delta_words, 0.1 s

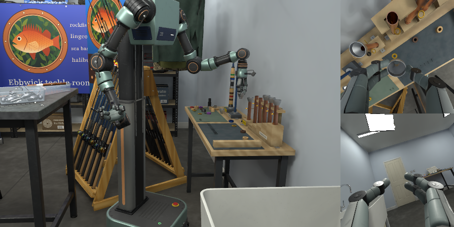R -261 270 1246, -9 -45 -89, -96 27 -5, 31, tips 0 -25 145, 12 23 147, -12 23 147. L 444 271 1807, 0 100 -4, -55 -4 -83, 32, tips 0 25 145, 12 -24 147, -12 -25 147. Base. Camera 496, 0 22 97, 100 -1 0

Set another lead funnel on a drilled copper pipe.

R tipaway 0 open 1i500500500m500500500 L right 23 up 20 near 44 cw 8 close 15t500489497i500508498m500509498 B500500500
